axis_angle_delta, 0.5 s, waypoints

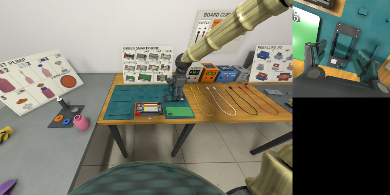R 639 -233 872, 0 0 -100, 100 -2 0, 88. Head -3 43. Camera 133 -5 1320, 73 -4 -68, -5 -100 0

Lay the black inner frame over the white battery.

position: 0.3 -0.4 -0.6; rotation: -0.96 -0.25 0.10 0.2
